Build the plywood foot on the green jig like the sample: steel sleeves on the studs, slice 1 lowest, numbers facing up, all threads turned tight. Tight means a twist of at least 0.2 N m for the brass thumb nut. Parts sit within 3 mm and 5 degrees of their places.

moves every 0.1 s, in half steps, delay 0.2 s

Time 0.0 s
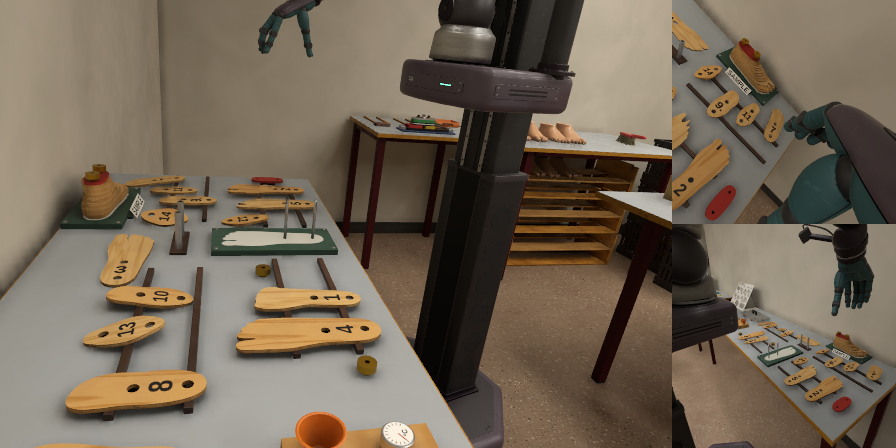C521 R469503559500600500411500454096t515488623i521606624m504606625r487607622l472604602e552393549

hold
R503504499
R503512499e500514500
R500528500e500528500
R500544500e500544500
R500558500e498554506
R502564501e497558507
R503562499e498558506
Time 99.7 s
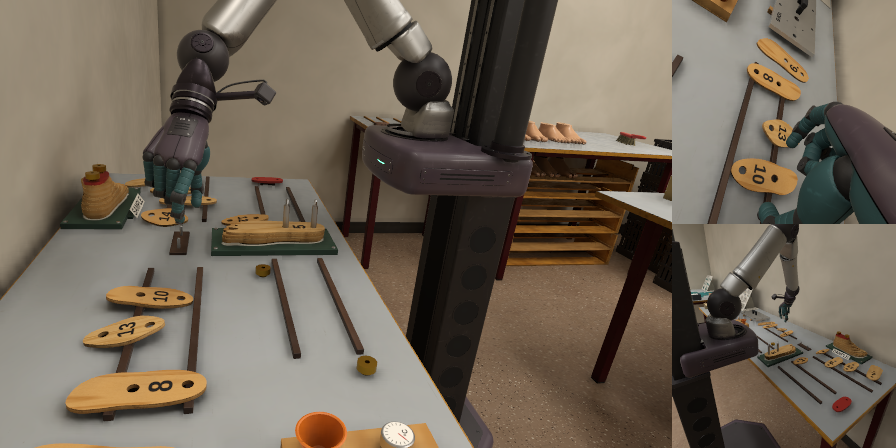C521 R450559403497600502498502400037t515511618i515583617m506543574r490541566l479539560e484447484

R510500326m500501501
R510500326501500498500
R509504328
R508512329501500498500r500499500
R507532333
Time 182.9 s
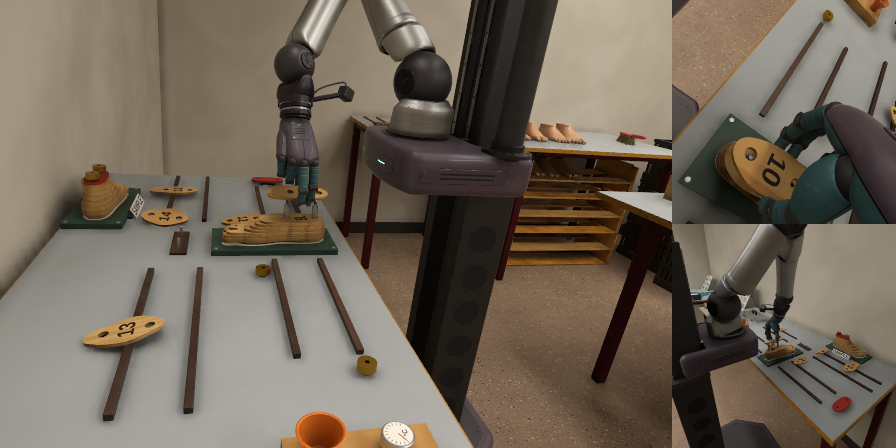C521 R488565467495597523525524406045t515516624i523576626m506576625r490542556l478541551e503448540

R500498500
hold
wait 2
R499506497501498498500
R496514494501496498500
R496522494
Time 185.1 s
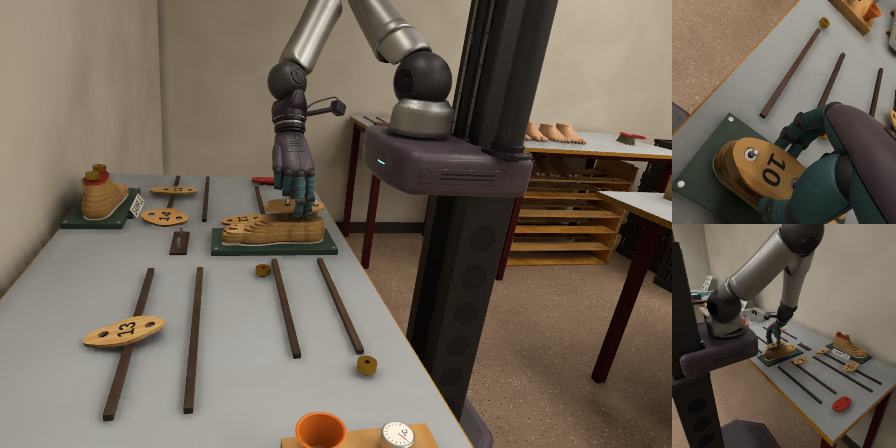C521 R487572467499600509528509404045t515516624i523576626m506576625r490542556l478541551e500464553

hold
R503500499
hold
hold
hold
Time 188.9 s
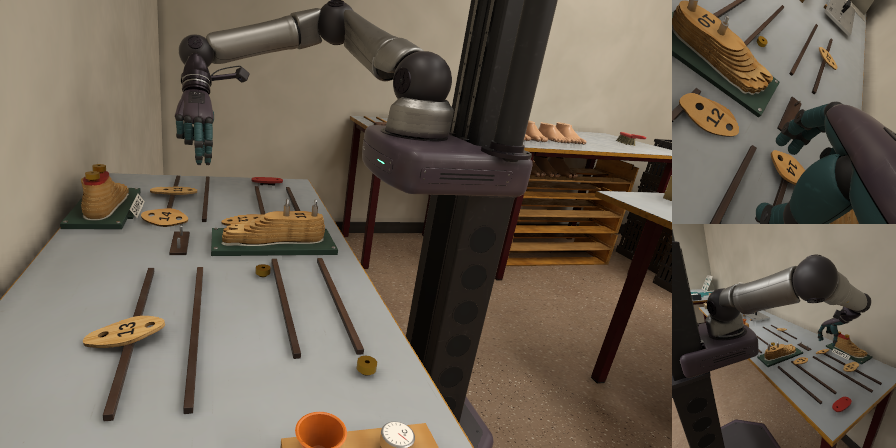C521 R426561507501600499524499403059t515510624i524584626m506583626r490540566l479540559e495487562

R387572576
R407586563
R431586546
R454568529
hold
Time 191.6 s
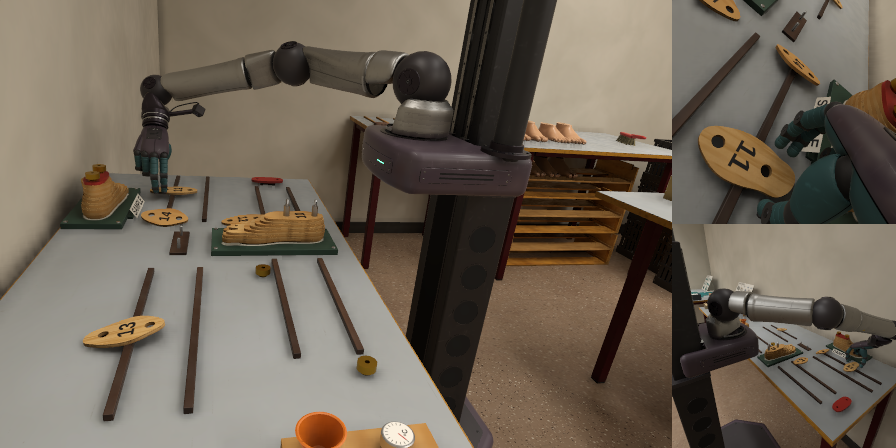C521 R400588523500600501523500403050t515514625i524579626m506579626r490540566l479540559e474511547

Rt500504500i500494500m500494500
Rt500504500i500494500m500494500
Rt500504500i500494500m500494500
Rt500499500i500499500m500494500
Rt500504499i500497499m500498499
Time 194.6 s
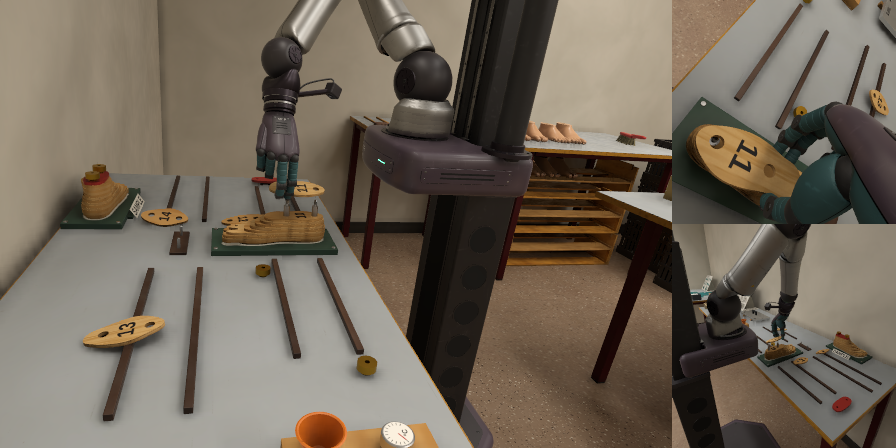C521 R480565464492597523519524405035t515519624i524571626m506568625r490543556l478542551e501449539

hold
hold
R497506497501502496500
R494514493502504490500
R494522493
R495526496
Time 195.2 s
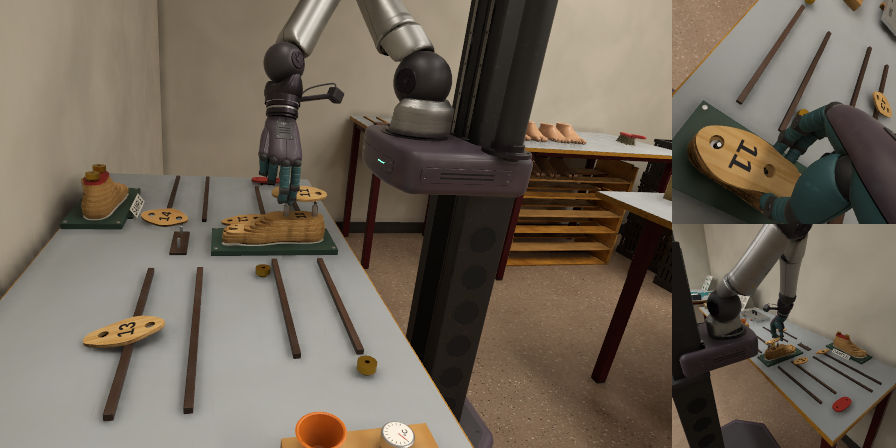C521 R480566464493597523519524405035t515519624i524571626m506568625r490543556l478542551e498450538

R500524500501502498500
R500518500
R502512501
R502508501
R501506503
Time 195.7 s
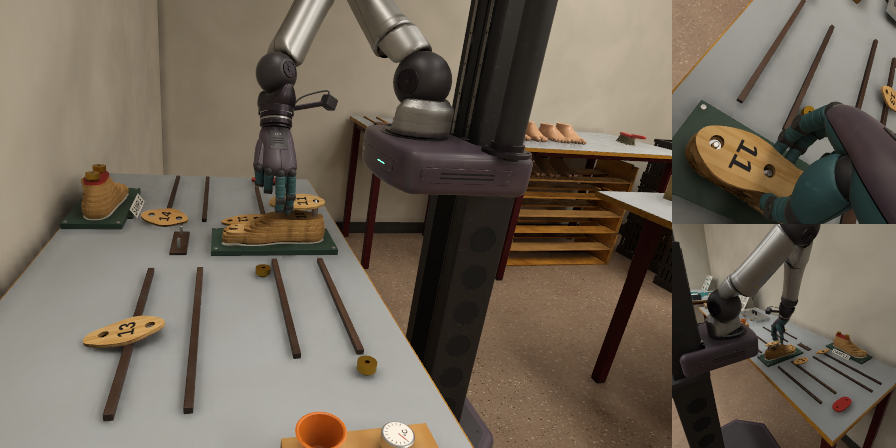C521 R479570463497597524518524405035t515519624i524571626m506568625r490543556l478542551e494453537

R500504504
R500502504496500499500
R500500506492500499500
R502500507483500495500
R502500507474500494500
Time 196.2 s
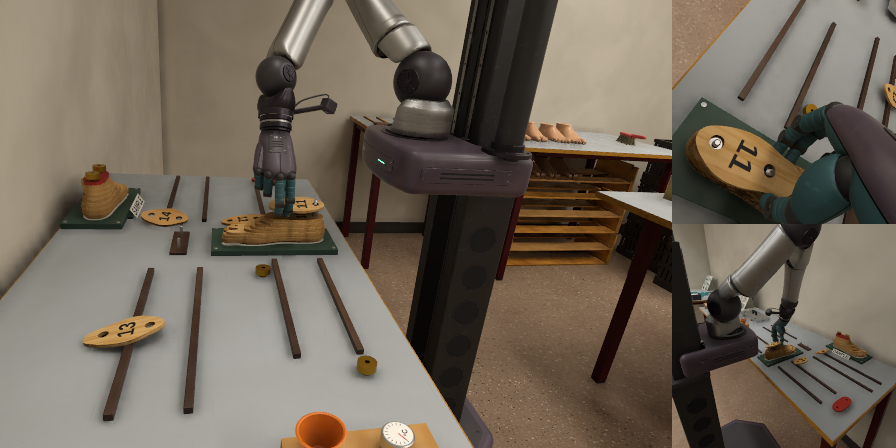C521 R479571464497597523518523404035t515519624i524571626m506568625r490543556l478542551e494454538

R502504507468500494500
R500506504468500494500
R501506503478500496500
R500504500488500498500
hold
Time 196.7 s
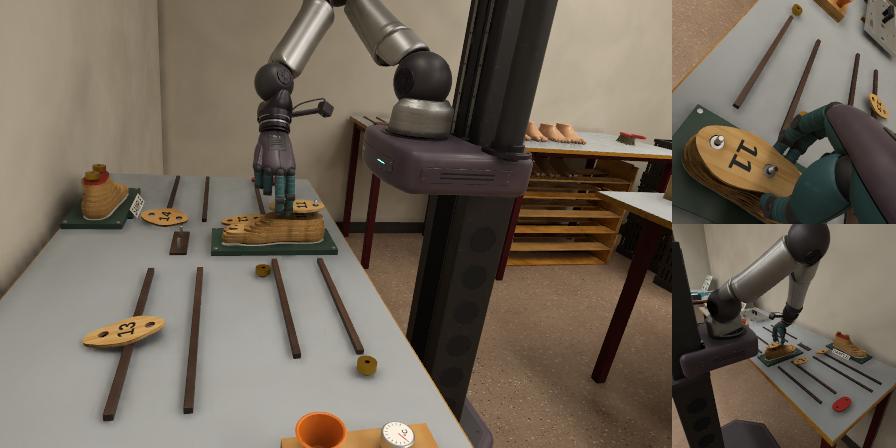C521 R479572464501600505519505402035t515519624i524571626m506568625r490543556l478542551e497469555

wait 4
R502500501
R504500501
hold
R504500501
R502500501
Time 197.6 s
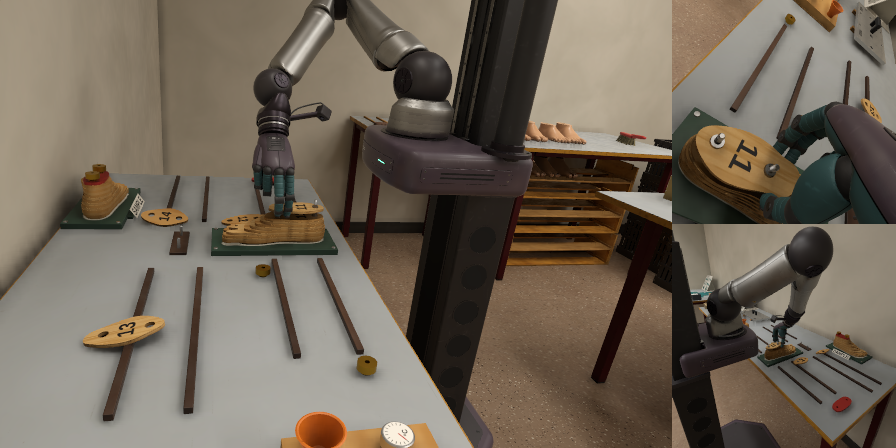C521 R479573464502600502519502402035t515519624i524571626m506568625r490543556l478542551e497470556

hold
hold
R502508501498500499500
R502516501496500499500t502514497i499492498m499493498
R502516501t501505499i500497499m500498499
Rt500499500i500501500m500501500
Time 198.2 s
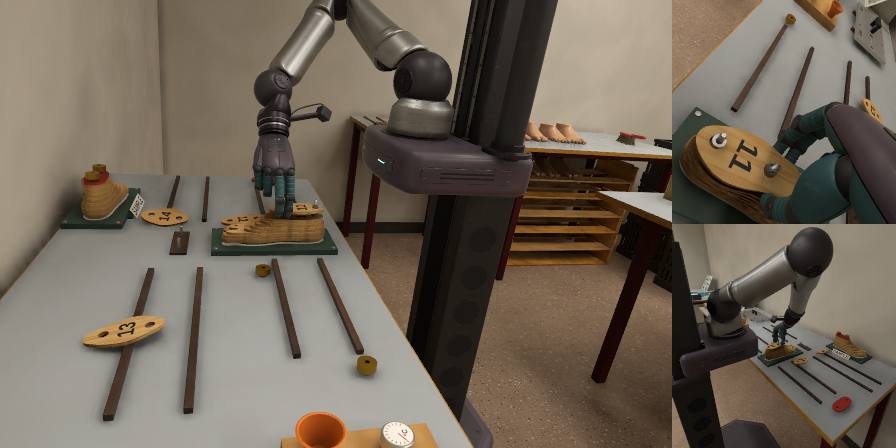C521 R479574464502600501519501402036t515519624i524571626m506569625r490543556l478542551e497472556

Rt500498500i500504500m500504501
Rt500496500i500506500m500506501
Rt500496500i500508500m500512501r500498504l500499502
Ri500505500m501514502r500499503l501498505
Rt500501500i500502500m501514502r500498507l500499504
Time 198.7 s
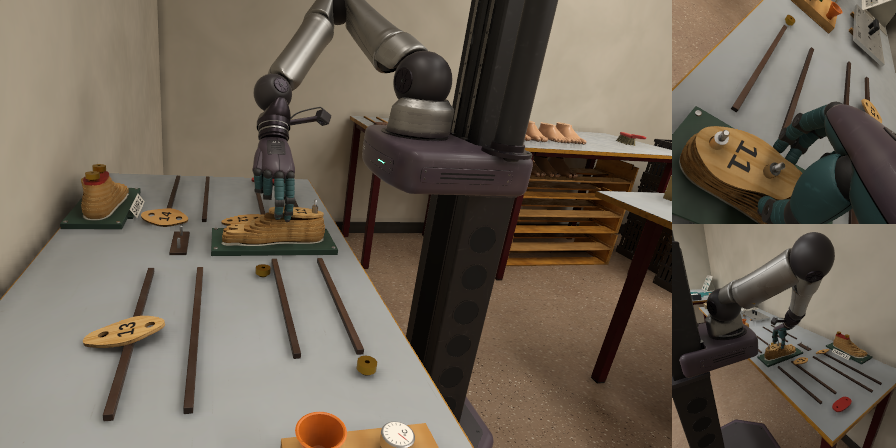C521 R479575464502600500519499402044t515514624i524577626m506570624r490543556l478541552e497473557

Rm500502500r500500504
Rt500503500m500497500l500500502
Rr500500502
Rr500500502
Rr500500502l500500502
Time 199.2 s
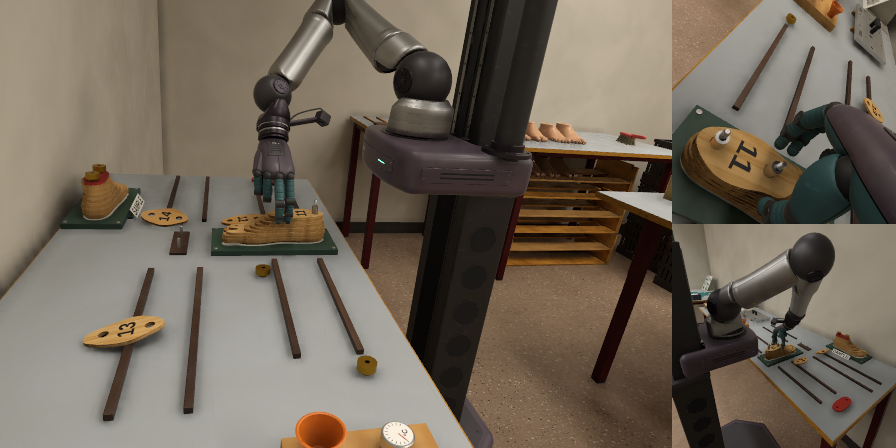C521 R479575464503600500519500402049t516515624i524579626m506579626r490541563l478540557e497473557

Rr500500502
hold
R500482500t499490500i500509500m500509500r500499501l501500501
R499452502r500499501
R495428509499514502500t500492500
R486420518499538502500l500499501
R479434526501564503500
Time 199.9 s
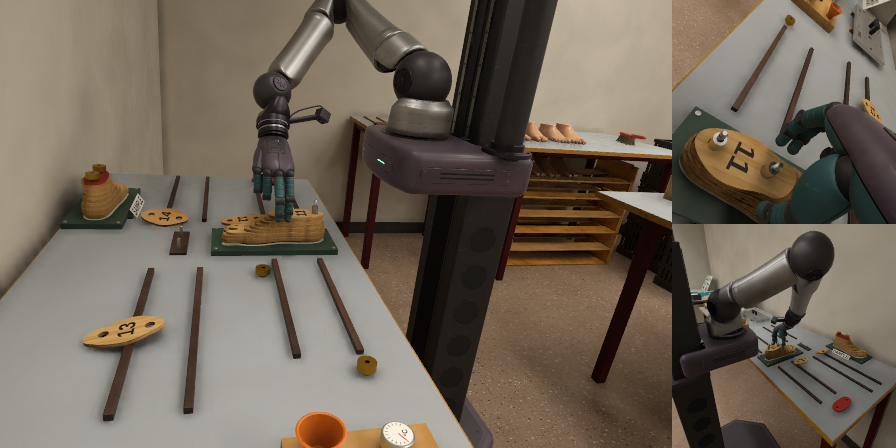C521 R479571464502600500519500402064t515508624i524586626m507586626r490540566l479540559e500470558

R472456532501584503500
R471476531502596505500
R471492531502602505500
R473502530503604503500
R473508530503604503500
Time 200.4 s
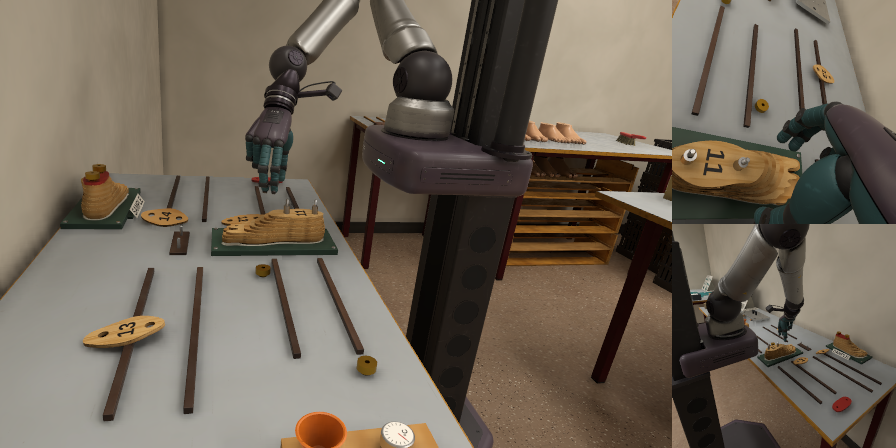C521 R474561470501600501471501404066t515506624i524588626m507587626r490540566l478539560e517449550

R472508528503600503500e493404319
R473508526504596506500e484432331
R473510526504594506500e477456349
R476512527507594505500e470474368
R479516526507594503500e463488385
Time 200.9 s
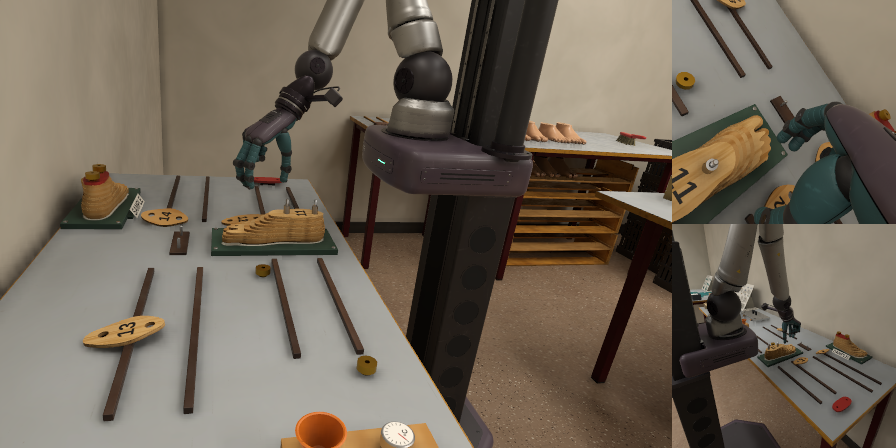C521 R469563475501600502416502446066t515506624i524588626m507587626r490540566l478539560e515431518

R480518524506598500500e455502401
R482524525507600498500e444512418
R482526525506602496500e436524432
R482530523506602496500e427532446
R483534521504604495500
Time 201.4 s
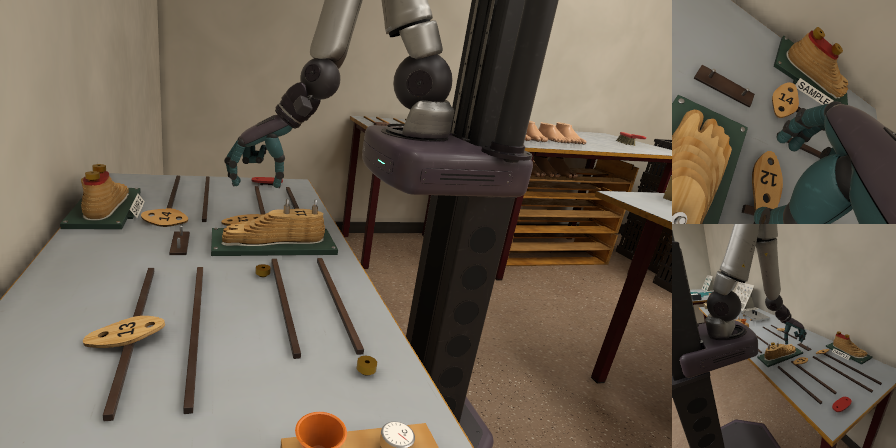C521 R463566480501600504401501510066t515506624i524588626m507587626r490540566l478539560e507431499

R483536521505604493500
R482540523505602493500
R481542522502594494500
R482546525501574496500
R482546525501552496500
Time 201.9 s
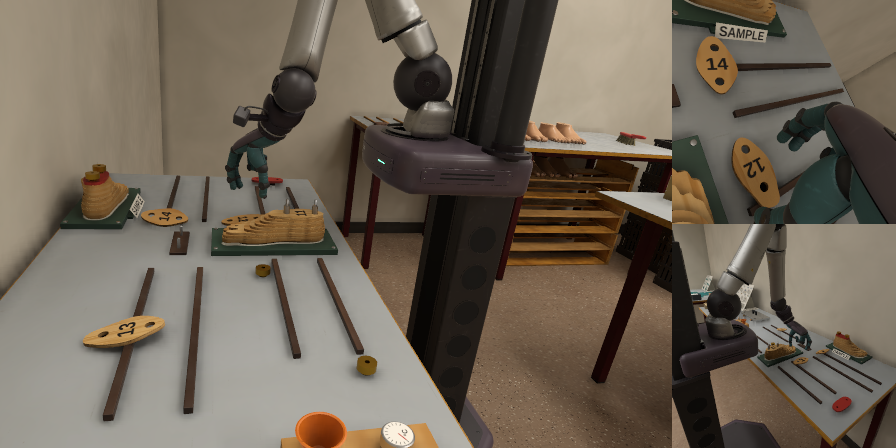C521 R459573485507600504432502573066t515506624i524588626m507587626r490540566l478539560e492440492

R486534518501528498500
R492520510
R499508504500504500500
R501502503
hold
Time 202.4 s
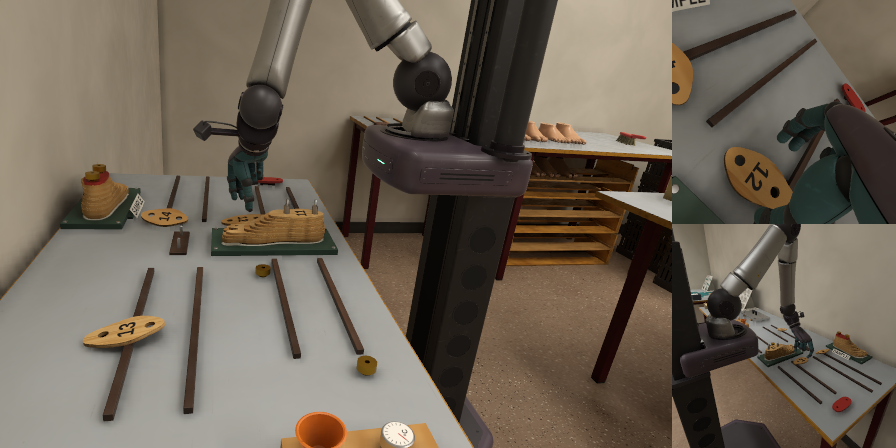C521 R456580488510600502456502590066t515506624i524588626m507587626r490540566l478539560e484446492

hold
hold
R502512501500506500500
R504526501500512500500
R504540501502516501500
R506546502503516499500t500505500i500496500m500495500
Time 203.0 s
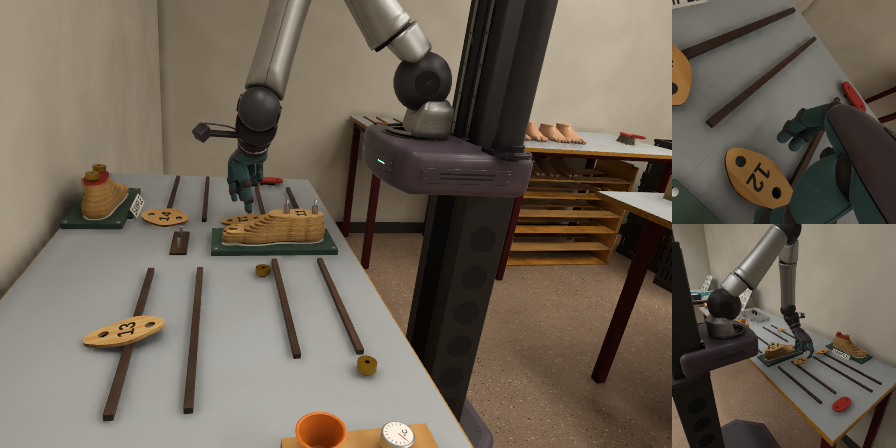C521 R456581488510599502458502591066t515506624i524588626m507587626r490540566l478539560e482448492

R504542501502512501500
R506536502t500505500i500496500m500495500
R504522501t500504500i500495500m500495500
Rt500504500i500495500m500494500
Rt500504500i500495500m500494500
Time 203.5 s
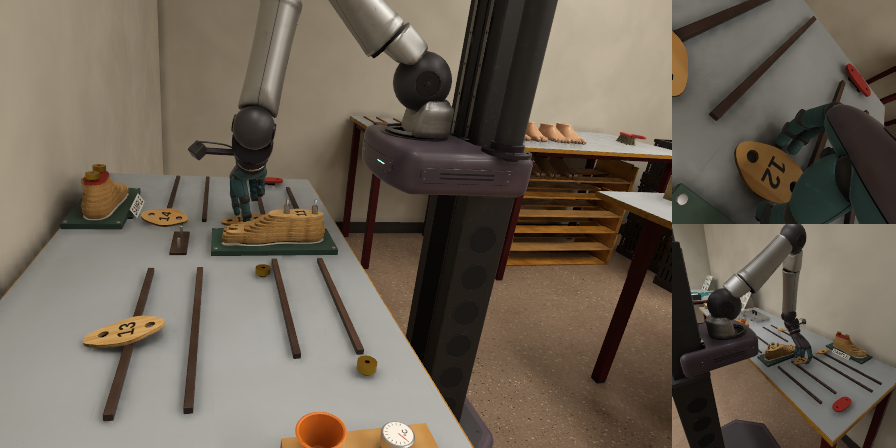C521 R457589488510599502465501594056t515511624i524583626m507582626r490540566l478539560e476455489

Rt500504500i500495500m500494500
Rt500499500m500499500
Ri500495500m500500499
Ri500495500
hold
R503492499t500491500i500511500m500514500
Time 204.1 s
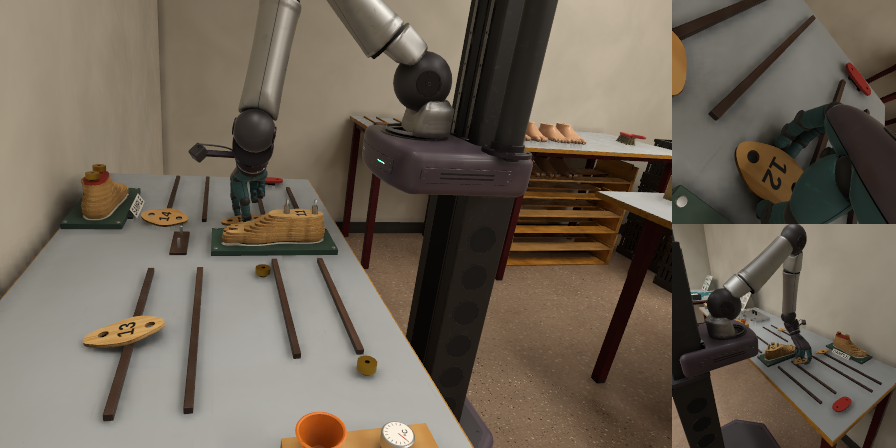C521 R457589489509600503466500594052t515512625i524580626m507578625r490540566l478539560e476455489

R503472499i500513499m500513500
R502452501t500493500i500514499m500510500
R501442503i500503500
R501452503
R502470501i500497500
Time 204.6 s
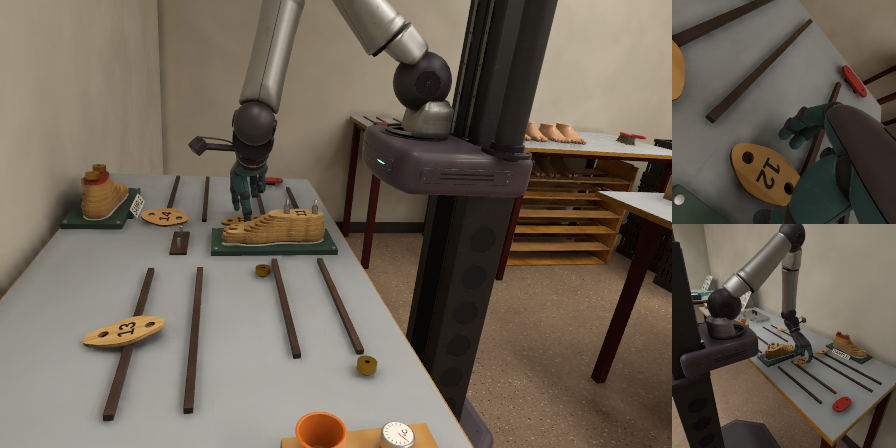C521 R457584488510600502465501594073t515504625i524593625m507590625r490540566l478539560e480450491

hold
hold
hold
hold
R502498501501506498500t500502500i500497500m500499500
R503498499501512498500t500508500i500495500m500496499r500500498l501500498
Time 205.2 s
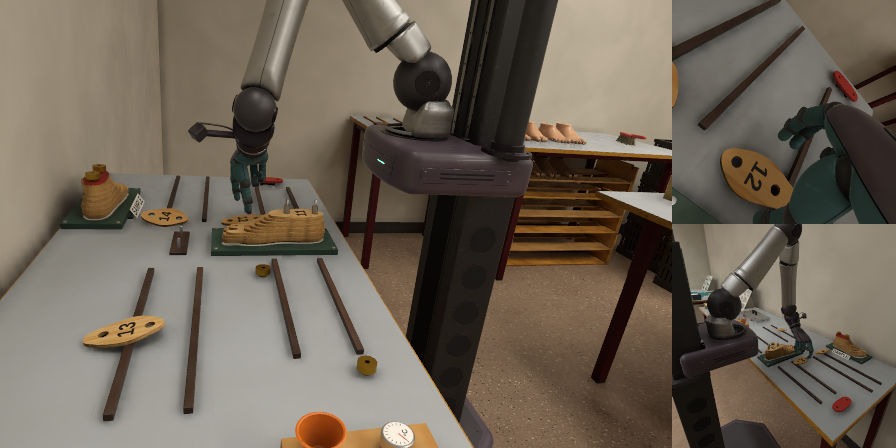C521 R457580488510599502465501594072t515503625i524590625m507590625r490540566l478539560e483447492

R501498498501512498500t500503500i500497500m500498500r500500499l501500500
Rt500509500i499495501m500494500r500500498l501501498
Rt500498500i500501501m500500501r500500501l500500501
Ri500502500
hold
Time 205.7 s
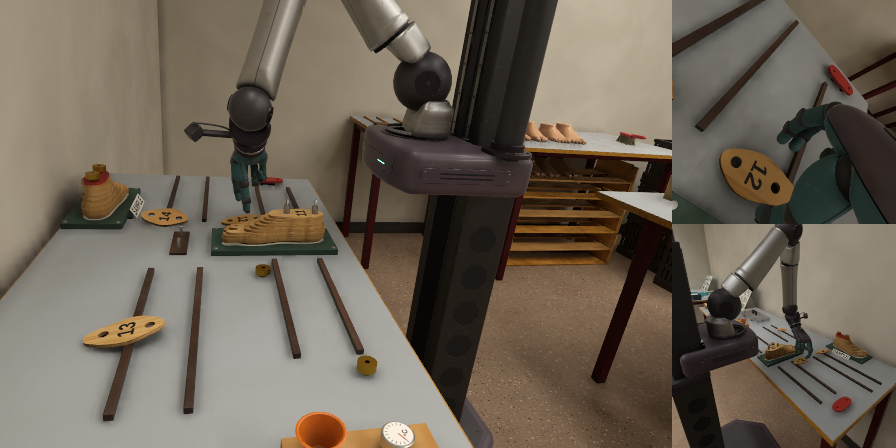C521 R457580488511599502471501596059t515511625i523585626m507585625r490540565l479539558e482448492

hold
hold
R501498503
R500498504
hold
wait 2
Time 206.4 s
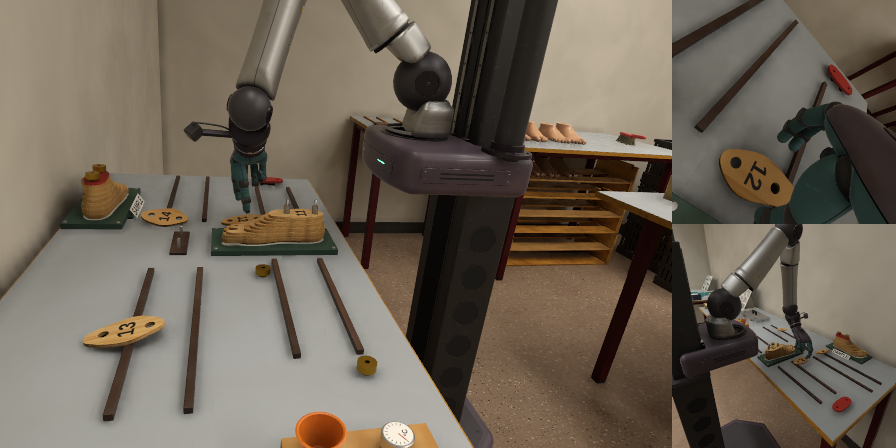C521 R457580488511599502471501596066t515507625i524588625m507587626r490540566l478539560e482448492

hold
R502512501499502502500
R502526501499504502500
R502540501500506500500
R502546501502506501500t500504500i500495500m500495500
R502544501
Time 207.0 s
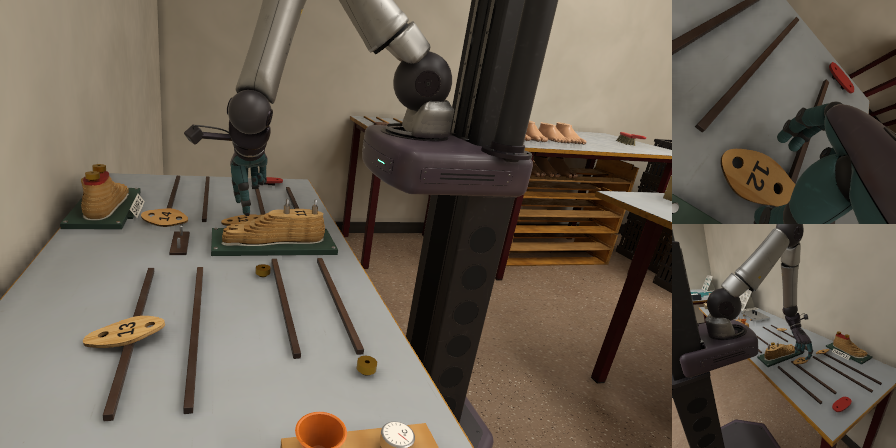C521 R457583488511599502472501596066t515507625i524588625m507587626r490540566l478539560e480450491

R504536501t500504500i500495500m500495500
R502522501t500504500i500495500m500494500
Rt500504500i500495500m500494500
R502504501t500504500i500495500m500494500
Rt500504500i500495500m500494499
